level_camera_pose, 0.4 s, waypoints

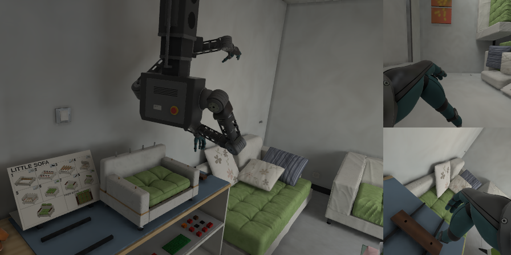R 103 622 1783, -1 100 -1, 49 1 87, 59, tips 15 10 124, 21 84 125, 4 84 125, -13 85 122. L 271 -47 1814, -16 54 82, -89 27 -36, 96, tips 15 12 123, 21 -106 124, 4 -106 125, -13 -107 122. Base. Camera 864, 2 25 97, 100 -9 0
R526655696499600499549501587059t500500500i500500500m500500500r500500500 L568488703484554582411527464096t500500500i500500500m500500500r500500500 B500500500

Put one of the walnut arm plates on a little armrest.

R520697698500600500563500578059m500499500
